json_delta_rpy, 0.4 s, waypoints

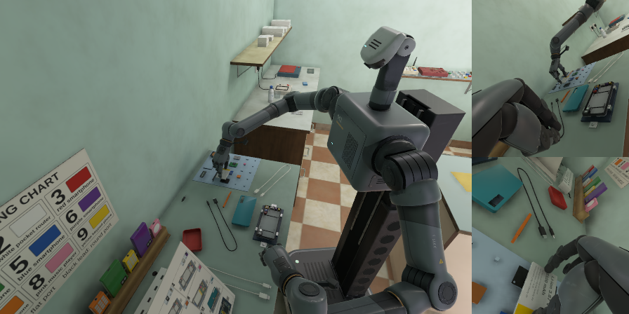R 568 -281 876, 9 -6 -99, 51 86 0, 36, tips 17 9 124, 26 79 125, 6 44 64, -13 42 57. L 408 283 981, 8 -43 -90, -34 84 -43, 0, tips 16 -41 123, 24 -52 125, 6 -51 124, -13 -52 121. Base. Camera 530 687 1687, -3 -80 -60, -100 6 -3

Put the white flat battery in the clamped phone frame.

{"right": {"position": {"x": -53.9, "y": 88.9, "z": 1.6}, "rotation": {"roll": -0.2, "pitch": -0.5, "yaw": 0.0}, "grip": 0.22, "thumb": {"thumb_x": 1.6, "thumb_y": 15.2, "thumb_z": -1.2}, "index": {"index_x": -0.9, "index_y": -15.3, "index_z": -2.3}, "middle": {"middle_x": 0.0, "middle_y": 0.7, "middle_z": -0.4}, "ring": {"ring_x": 0.2, "ring_y": -0.2, "ring_z": 0.1}}, "left": {"position": {"x": -0.3, "y": 0.1, "z": 0.2}, "thumb": {"thumb_x": 0.1, "thumb_y": -3.0, "thumb_z": -0.5}, "index": {"index_x": 0.0, "index_y": 2.0, "index_z": -0.9}, "middle": {"middle_x": 0.0, "middle_y": 0.7, "middle_z": -0.3}, "ring": {"ring_x": -0.5, "ring_y": -0.2, "ring_z": 0.0}}, "base": {"forward": -0.1, "left": 0.0, "turn_left": 0.0}}
